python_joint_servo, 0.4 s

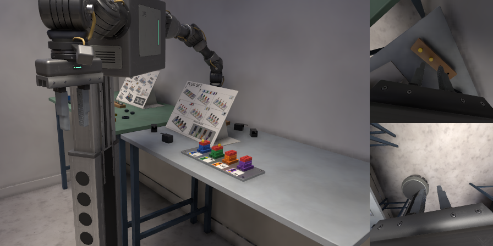R joints 41 120 -53 127 -70 13 -47, 201 -595 342, 0 1 -100, -44 -90 0, 28. L joints 72 83 -126 63 -38 19 0, 255 769 77, 0 0 -100, 99 16 0, 32. Torso joints 915. Base. Camera 557 -1112 503, -24 93 -26, 97 26 2
right.servo_j([0.711, 2.091, -0.933, 2.224, -1.217, 0.223, -0.815])
right.gripper.move(0.028)
left.servo_j([1.250, 1.448, -2.197, 1.107, -0.667, 0.337, 0.000])
left.gripper.move(0.032)
torso.move(0.915)
base.move(0.000, 0.000, 0.000)

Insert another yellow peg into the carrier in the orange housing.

left.servo_j([1.167, 1.414, -2.212, 1.049, -0.573, 0.384, 0.036])
